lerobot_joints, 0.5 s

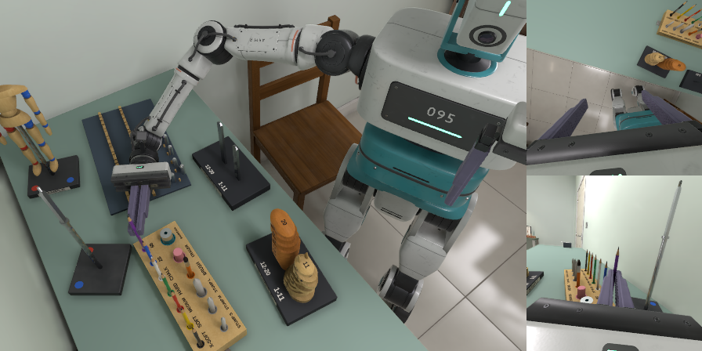R joints 29 80 -65 70 31 58 -134, 532 -468 126, 81 58 0, 58 -81 0, 6. L joints 152 29 -111 93 143 -100 59, 349 128 417, 0 0 -100, 0 -100 0, 128. Torso joints 357. Base. Camera 761 -12 884, -52 -31 -80, -51 86 0
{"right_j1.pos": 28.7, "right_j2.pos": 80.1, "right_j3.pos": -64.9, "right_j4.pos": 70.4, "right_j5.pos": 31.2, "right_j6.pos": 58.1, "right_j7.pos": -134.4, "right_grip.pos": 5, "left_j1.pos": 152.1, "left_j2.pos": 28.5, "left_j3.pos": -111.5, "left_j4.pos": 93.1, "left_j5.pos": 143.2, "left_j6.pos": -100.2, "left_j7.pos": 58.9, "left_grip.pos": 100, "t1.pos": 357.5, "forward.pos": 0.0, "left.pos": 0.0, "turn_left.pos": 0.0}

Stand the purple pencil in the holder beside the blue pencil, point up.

{"right_j1.pos": 27.9, "right_j2.pos": 78.6, "right_j3.pos": -65.0, "right_j4.pos": 68.7, "right_j5.pos": 31.3, "right_j6.pos": 59.1, "right_j7.pos": -135.3, "right_grip.pos": 0, "left_j1.pos": 152.1, "left_j2.pos": 28.5, "left_j3.pos": -111.5, "left_j4.pos": 93.1, "left_j5.pos": 143.2, "left_j6.pos": -100.2, "left_j7.pos": 58.9, "left_grip.pos": 100, "t1.pos": 357.5, "forward.pos": 0.0, "left.pos": 0.0, "turn_left.pos": 0.0}
